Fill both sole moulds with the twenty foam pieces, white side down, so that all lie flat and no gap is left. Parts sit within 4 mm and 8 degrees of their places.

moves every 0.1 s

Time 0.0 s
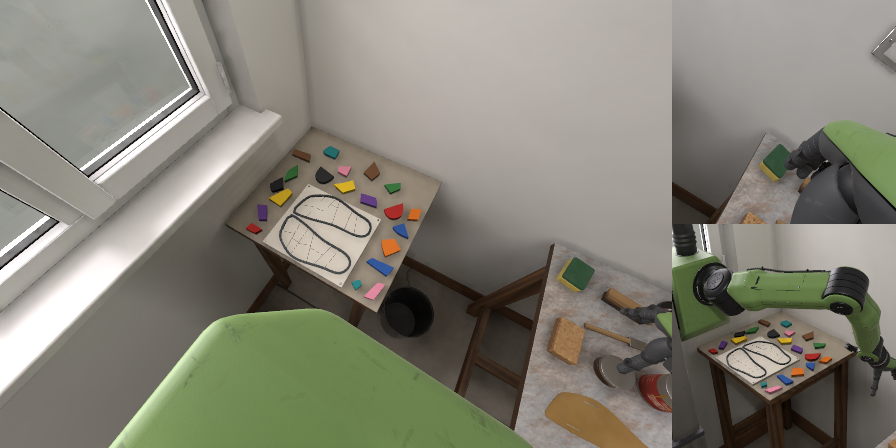C563 R639643259500600500553500585096t515488623i521606624m504606625r487607622e618535196 E532561

hold
Rm500498500
Ri498500500m500481499r500489501
Ri496500500m500456485r500458494
Ri495500500m502446462r502437467
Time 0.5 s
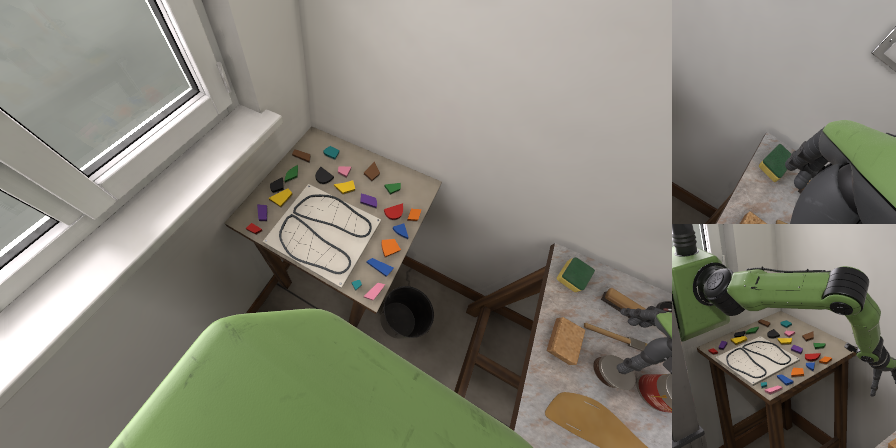C563 R639643259500600500553500585091t515488623i519605624m504582622r487588622e618535196 E532561

Rm502461457r503451448
Ri498500500m502484471r502480459
Rr501497481
Rm500499494r500499493
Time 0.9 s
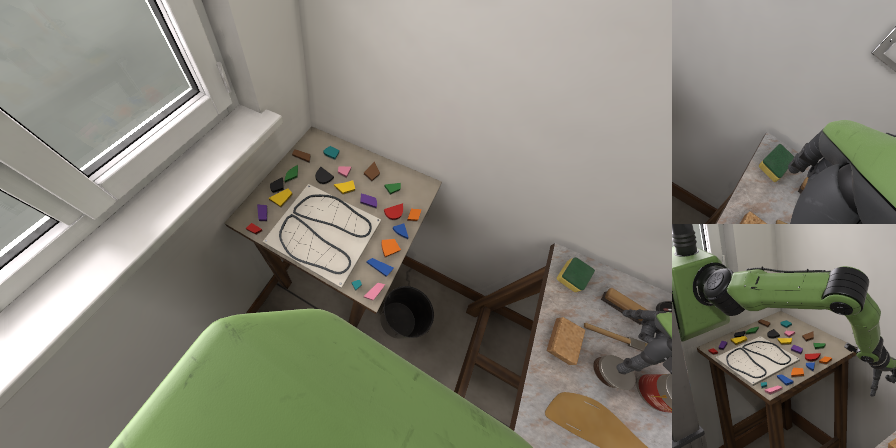C563 R639643259500600500553500585072t515488623i515605624m506544579r490540571e618535196 E532561

Rt500501500i500499500m500500495r500500495
R498503496t500509501i500491501
R495508490500501501500i500491501
R494510487t500508501i500492501
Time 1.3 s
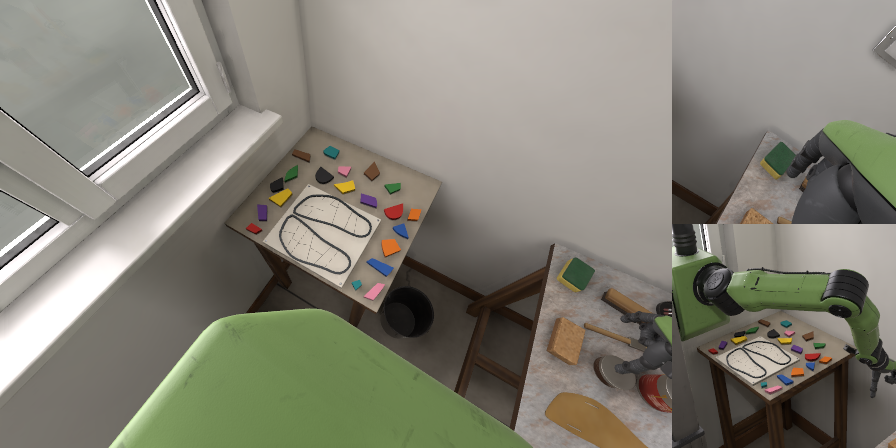C563 R638644257499600500554500584060t515495624i515597625m506544574r490540567e618537194 E532561

R494510487500501501500t500506500i500495500
R496507491t500507501i500492501r500500499
Rt500520501i500480501m500500497r500500497
Rt500501500i500501500m501500500r500501500
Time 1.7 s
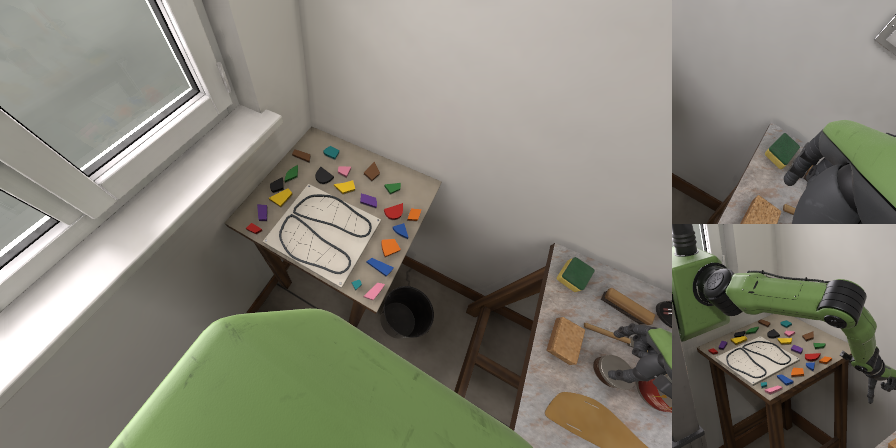C563 R636647253498600500555501584043t515506625i515585626m506544573r490540565e617540190 E532561

Ri500507499m500500501r500500501
R500500500
B498500500
B488500500
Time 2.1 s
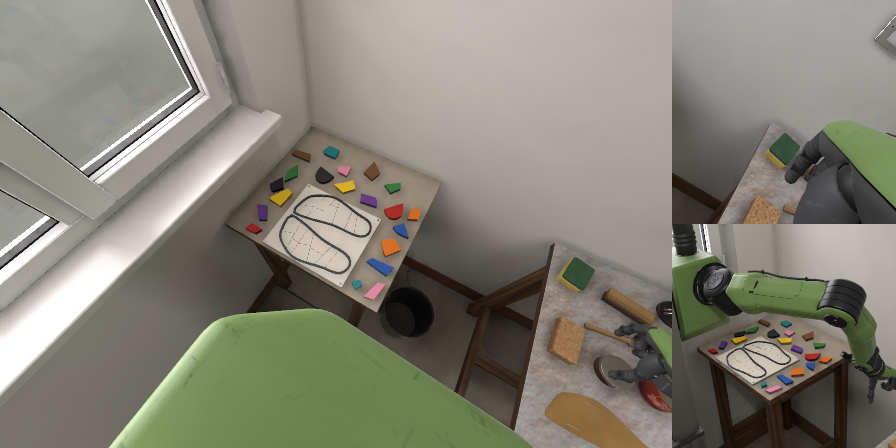C563 R636647253498600500555501584050t515502625i515592625m506544574r490540566e617540190 E532561

R499500499 B473500500
B459500500
B452500499
B453500499
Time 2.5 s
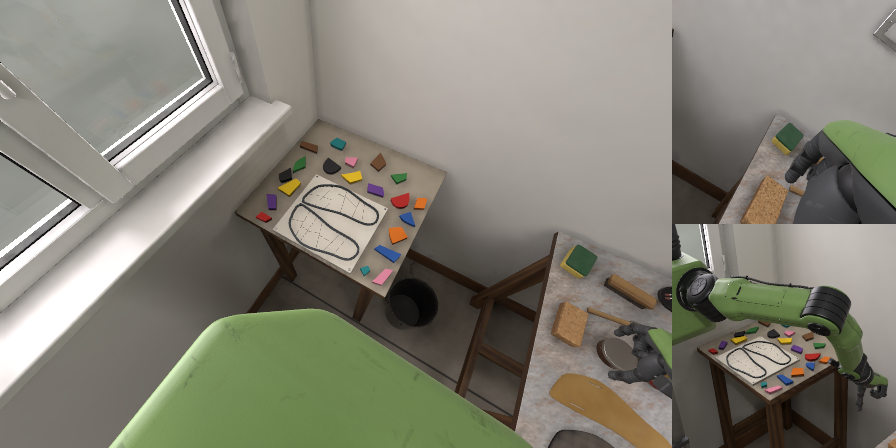C563 R636648253498600500555501584051t515502624i515592625m506544574r490540566e617540190 E532561

B461500500
B474500500
B490500502
B500500508
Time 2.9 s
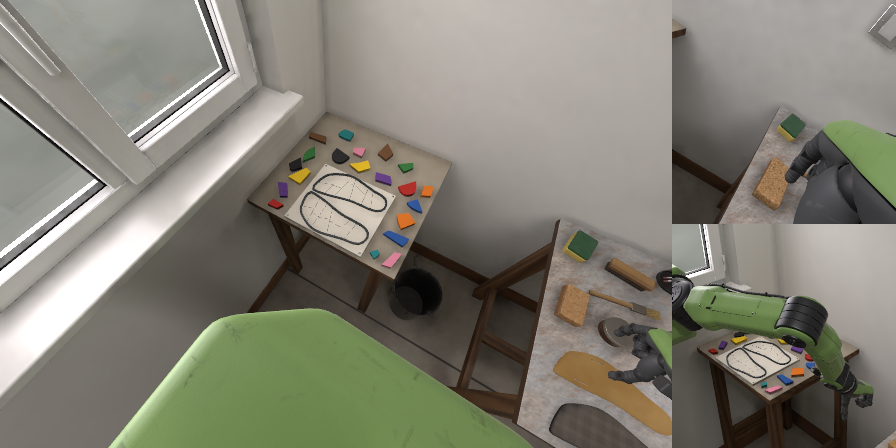C562 R637647253499600500555500584051t515502624i515592625m506544574r490540566e618540191 E532561

B502500519
R500500502 B500500531
B500500543
R498499500 B500500552
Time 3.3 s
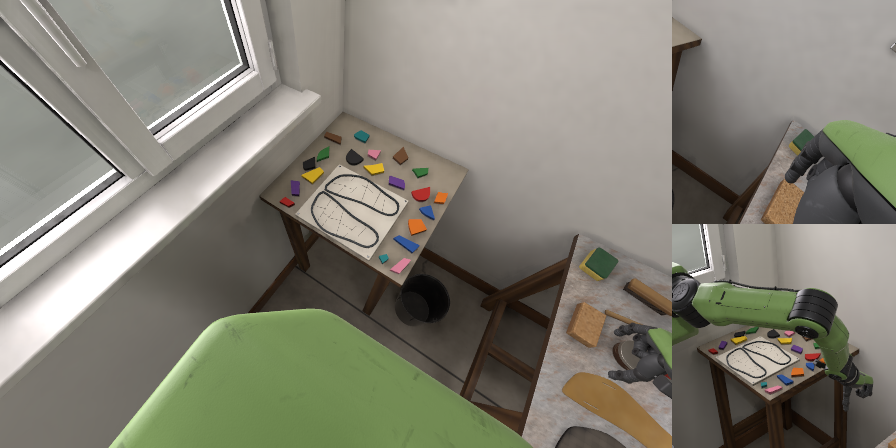C563 R636647253498600500555501584051t515502624i515592625m506544574r490540566e617540190 E532561

B500500560
B500500567
R500500502 B500500573
R499499501500499500500 B500500576
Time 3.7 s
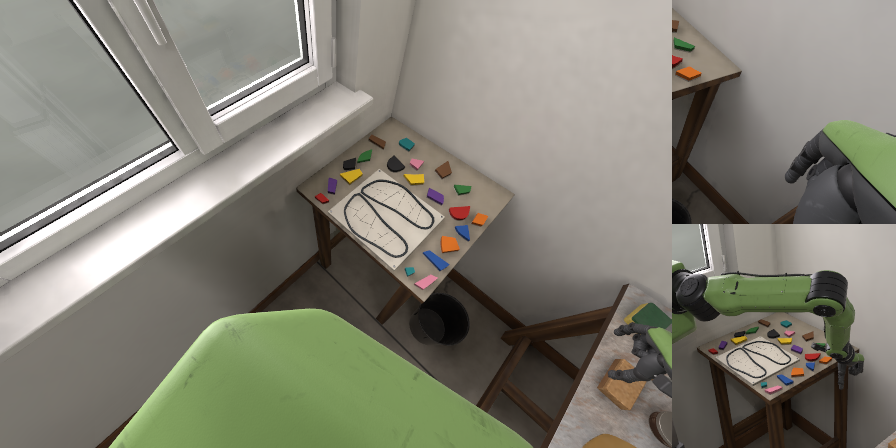C563 R636647253498600500555501584051t515502624i515592625m506544574r490540566e617539190 E532561

B500500576
B500500575
B500500573
B500500569
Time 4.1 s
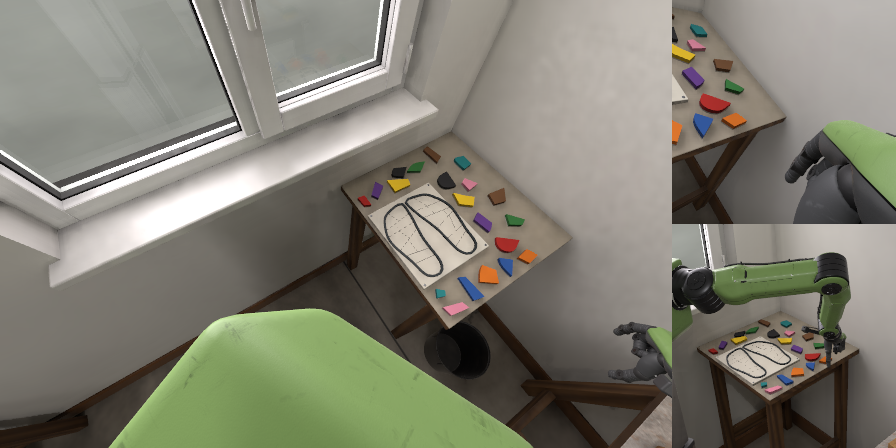C563 R636647253498600500554501584051t515502624i515592625m506544574r490540566e617539190 E532561

B500500562
B500500554
B500500545
R500500499 B500500534
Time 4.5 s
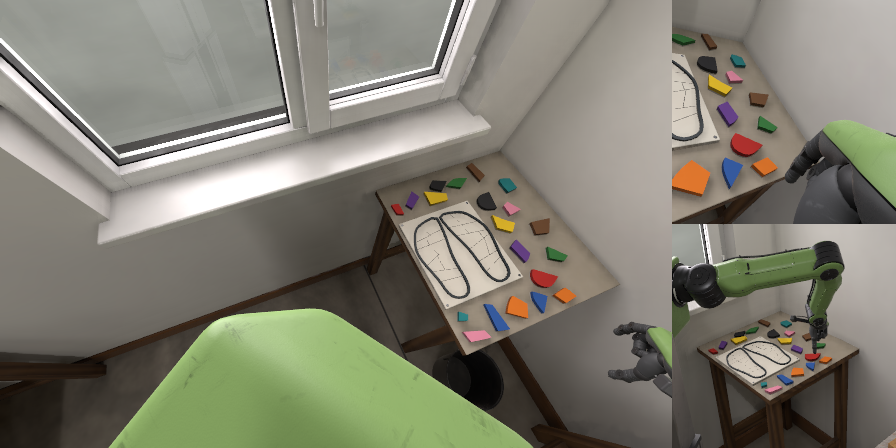C563 R636647253498600500554501584051t515502624i515592625m506544574r490540566e617539190 E532561

B500500523
B500500511
R500500498500501500500 B506500502
B519500499
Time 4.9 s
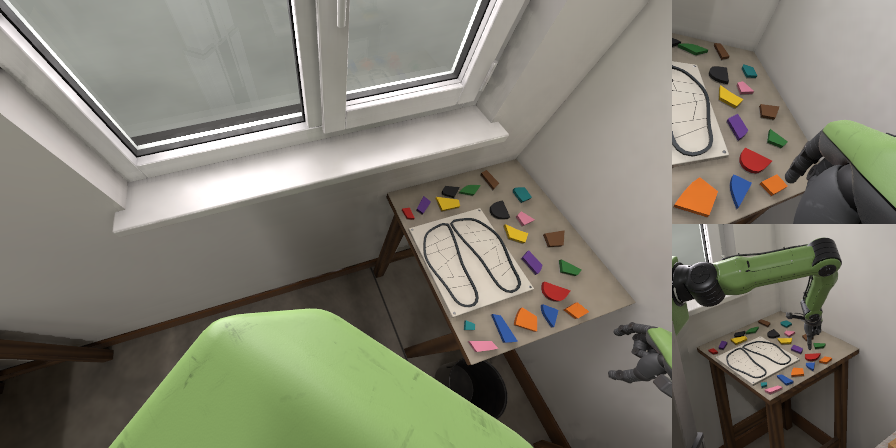C562 R636647253498600500554501584051t515502624i515592625m506544574r490540566e618540191 E532561

R501501501 B535500499
B546500499
B549500499
B546500499
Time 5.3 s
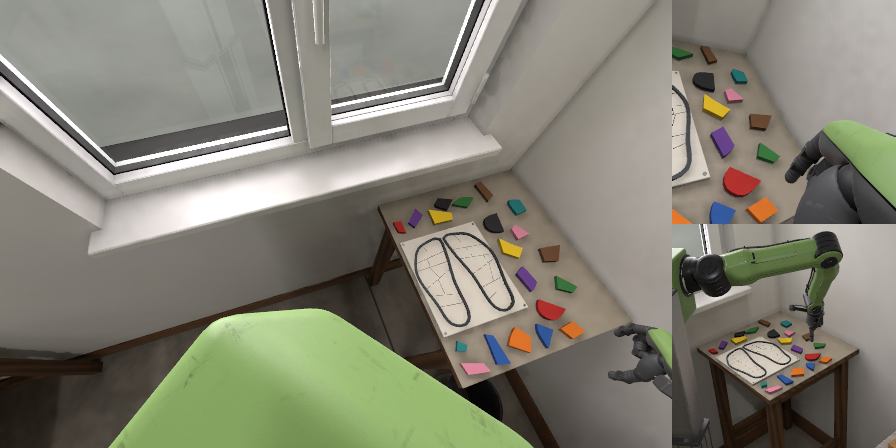C563 R636648252498600499555502584051t515502624i515592625m506544574r490540566e617540189 E532561

B536500499
B520500499
B506500505
B500500519
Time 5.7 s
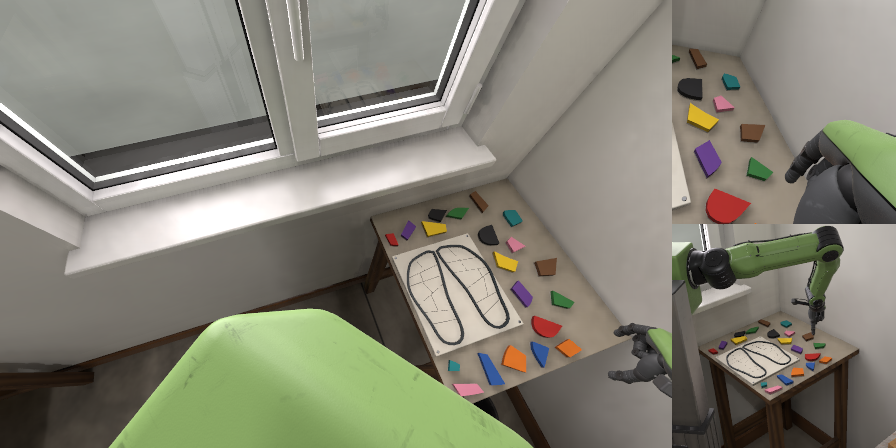C563 R636648253498600499555502584051t515502624i515592625m506544574r490540566e617539190 E532561

B499500537
R500500503 B499500551
B500500558
R500500503 B500500558
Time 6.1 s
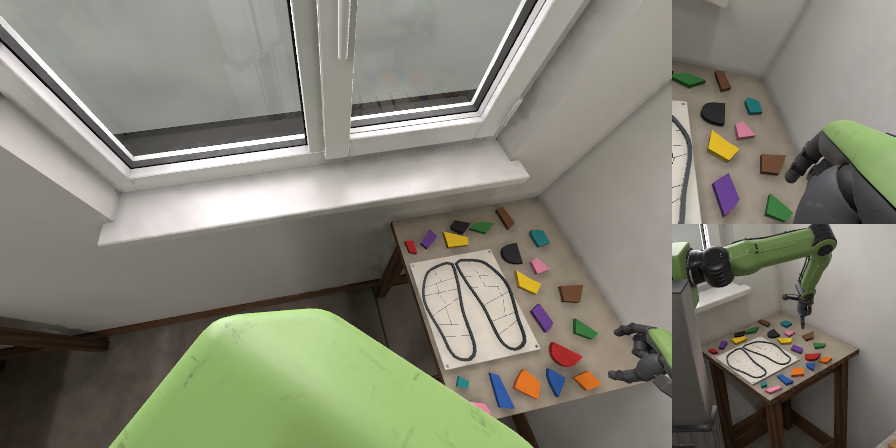C563 R636648253498600500555501584051t515502624i515592625m506544574r490540566e617539190 E532561

B500500549
B500500534
R499500498 B500500515
R501501498
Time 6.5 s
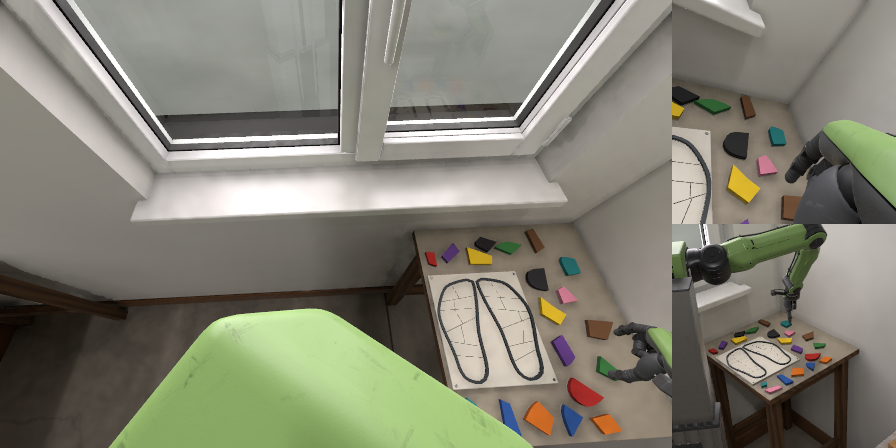C563 R636647253498600499555502584051t515502624i515592625m506544574r490540566e618539190 E532561

hold
hold
hold
R499500501
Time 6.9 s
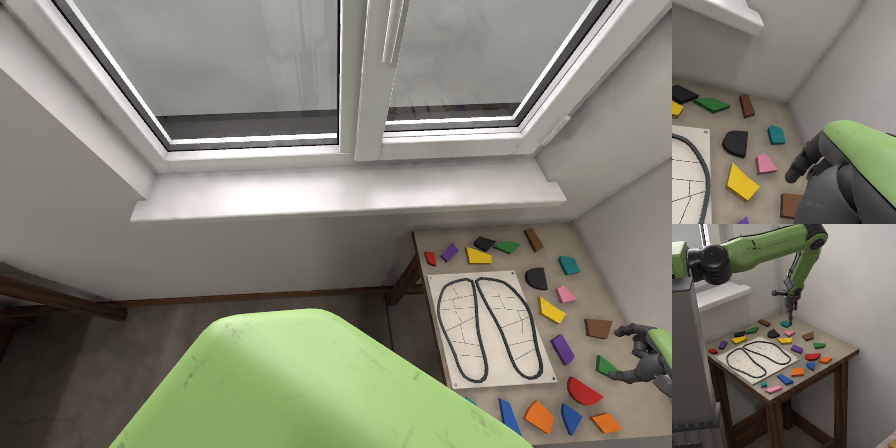C563 R636648253498600500555501584051t515502624i515592625m506544574r490540566e617540190 E532561

hold
hold
R500500500 E499500
E487499
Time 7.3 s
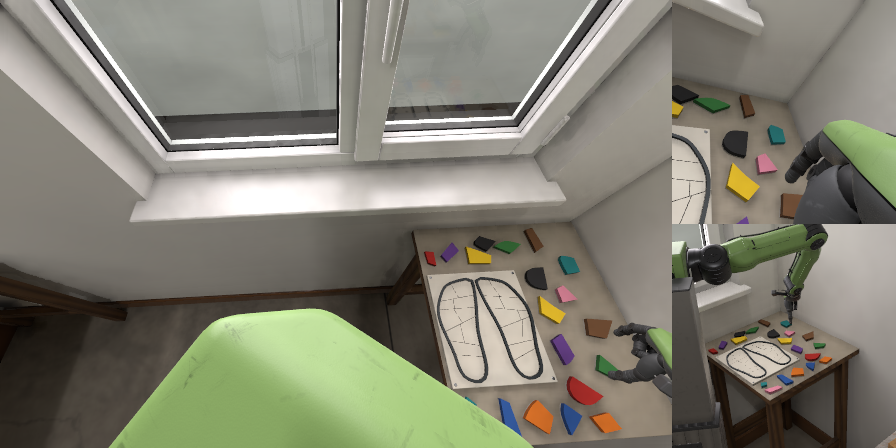C563 R636648253498600500555501584051t515502624i515592625m506544574r490540566e617540190 E532561

E464497
E433495
E402493
E376492
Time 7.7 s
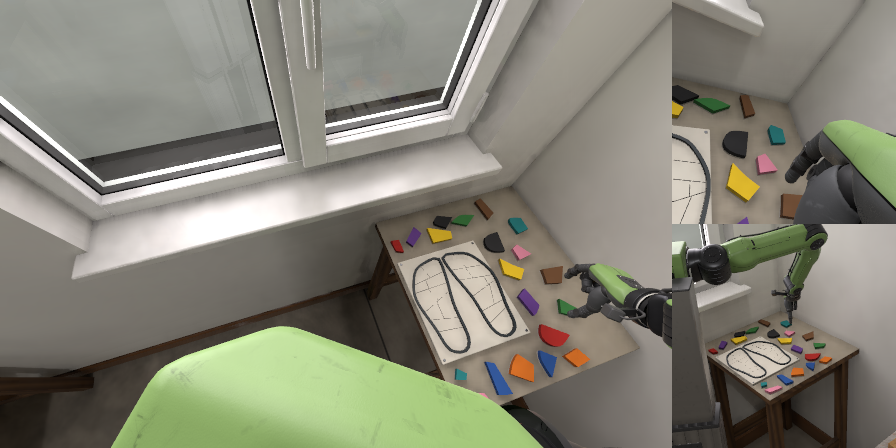C562 R627648285498600499533501594051t515502624i515592625m506544574r490540566e623540220 E518560

E357490
E347489
E347489
E356490
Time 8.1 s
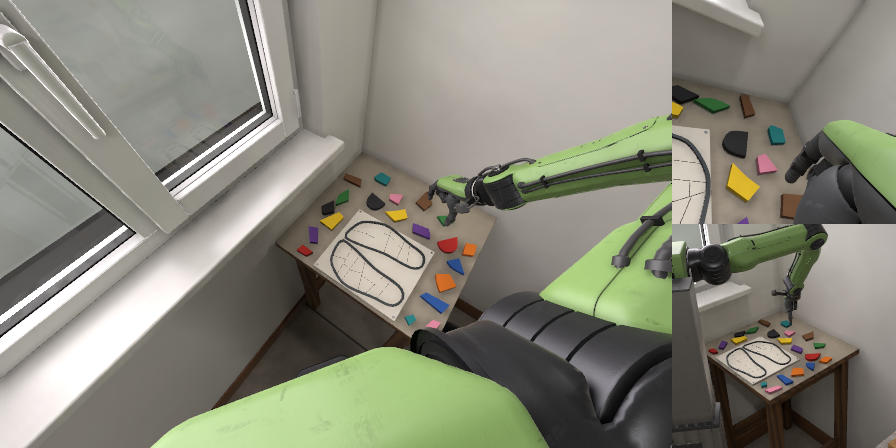C559 R556649356499600498462501592051t515502624i515592625m506544574r490540566e597541305 E477557

E375492
E402493
E435495
hold
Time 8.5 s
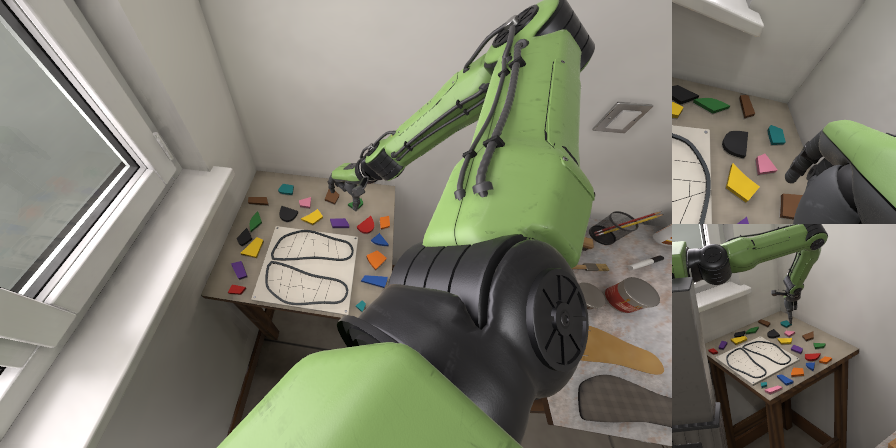C557 R500650369500600498428501569051t515502624i515592625m506544574r490540566e558542339 E453556

hold
hold
hold
hold
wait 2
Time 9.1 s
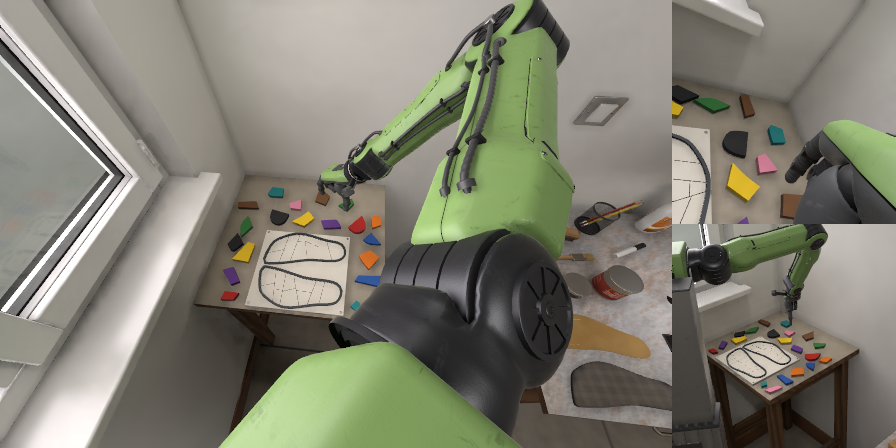C557 R496650369500600498426501567051t515502624i515592625m506544574r490540566e555542341 E451556

R513511490500502500500
R526522480500504499500
R535528473500506499500
R539530471499507499500
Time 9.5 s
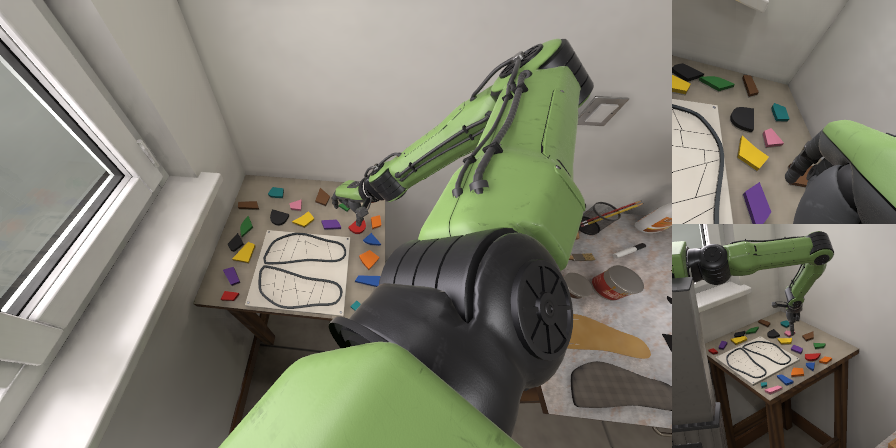C557 R505658362501600498430502571051t515502624i515592625m506544574r490540566e566551335 E451556

R540532470499507498500
R537532471500506497500
R531528474500506498500
R524522480499505498500
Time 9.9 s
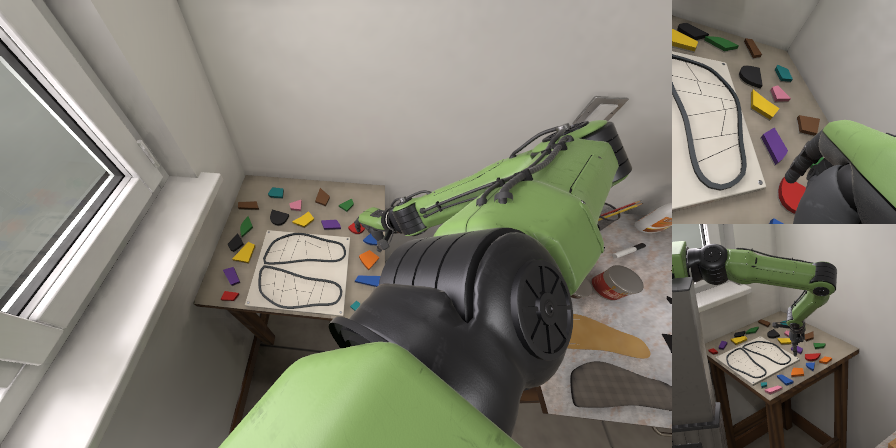C557 R523673349504600497438505579051t515502624i515592625m506544574r490540566e583568319 E451556

R513512489
R504504497500501499500
hold
hold
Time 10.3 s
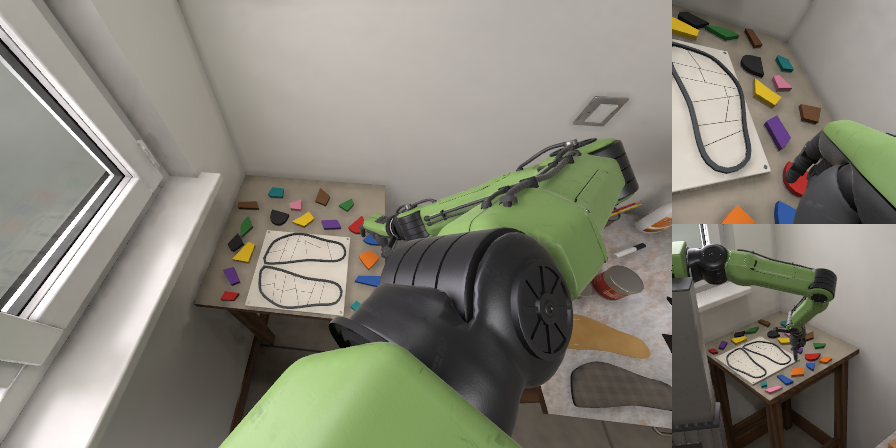C557 R525675347505600497439505579051t515502624i515592625m506544574r490540566e586572314 E451556

R500500500
R500505500e499504502
R500513500e499512502
R499520500e501521498
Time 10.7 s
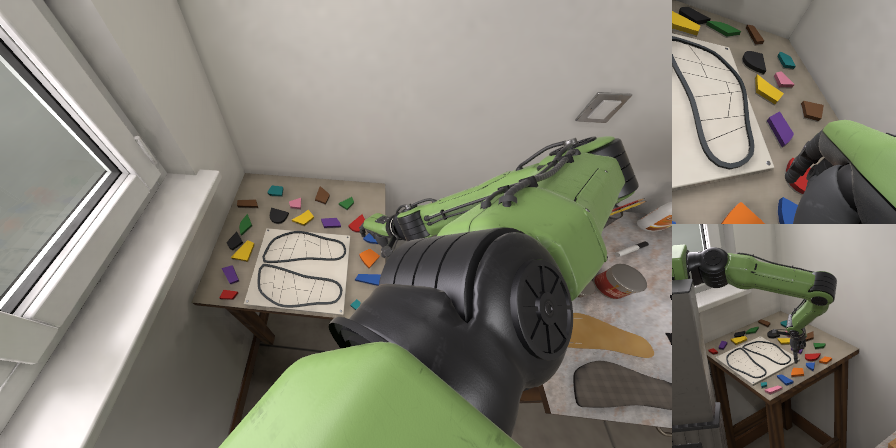C557 R525675347505600497439506579051t515502624i515592625m506544574r490540566e586570315 E451555

R499525500e503527494
R499526500e503529493
R499524500e501525497
R499519500e497515507
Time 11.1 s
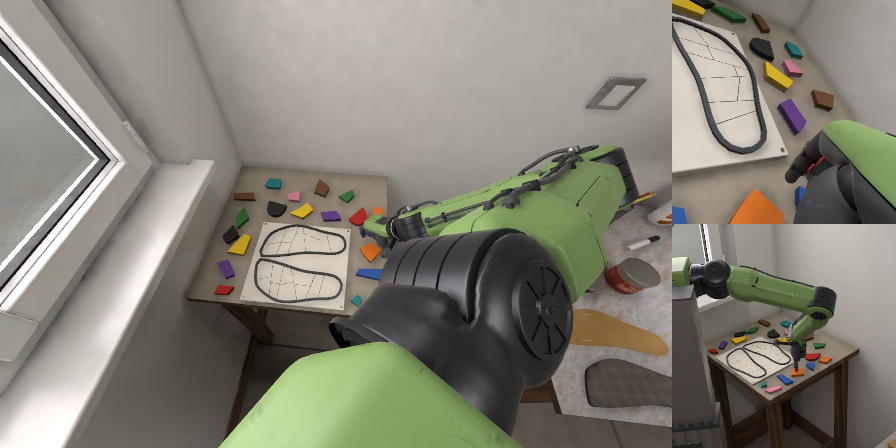C557 R525675347504600497439505579051t515502624i515592625m506544574r490540566e587572313 E451556

R499510501e496506509
R499503501e498501504
hold
hold
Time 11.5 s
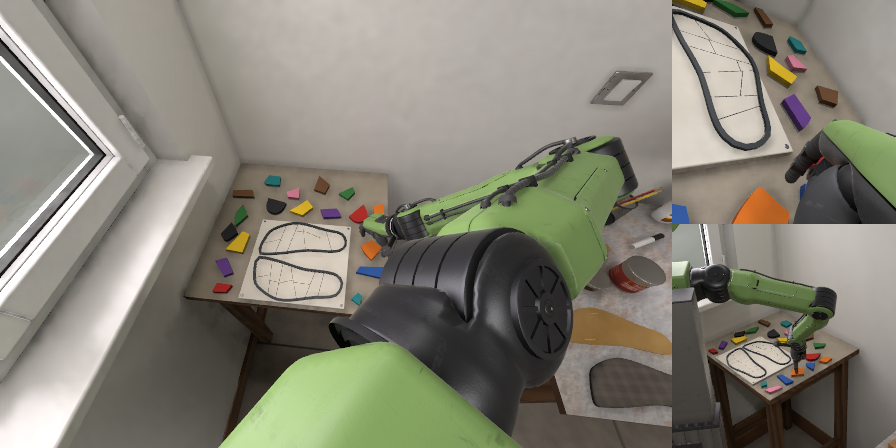C557 R525675347505600497439506579051t515502624i515592625m506544574r490540566e586571315 E451556

hold
R500501500
R500505500501499501500
R500509499503499502500
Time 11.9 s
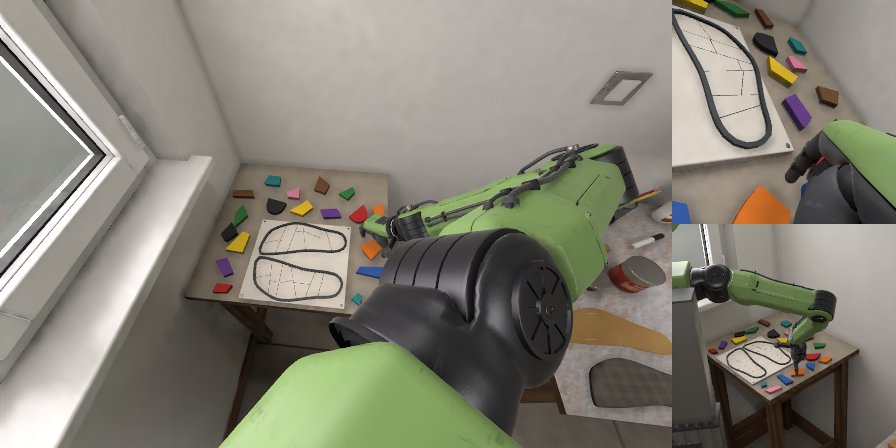C557 R525676347504600498439504579051t515502624i515592625m506544574r490540566e587573313 E451555

R501512498503500503500
R500512498503500503500
R500508499
hold
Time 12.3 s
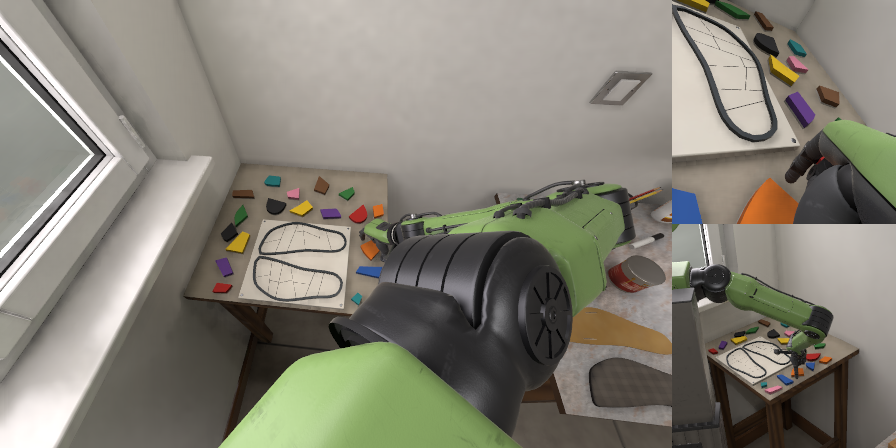C557 R525680346501600501439499579051t515502624i515592625m506544574r490540566e589582304 E451556

hold
hold
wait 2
R499501500
R499502500
